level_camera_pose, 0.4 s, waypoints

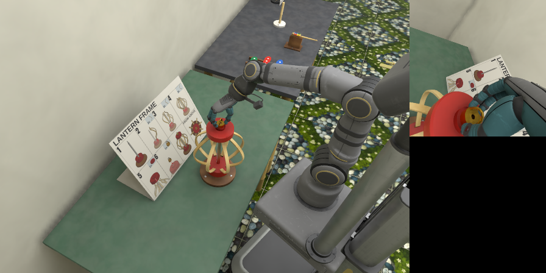R 55 762 700, 1 100 -1, -98 0 -18, 21, tips 13 23 104, 20 57 105, 5 56 105. Base. Camera 1066, 0 77 64, 100 0 0
R514691425501600499402500482021t500500500i500500500m500500500 B500500500

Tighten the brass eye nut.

R514691425500600500421500561006t502519493i498492497m499492497
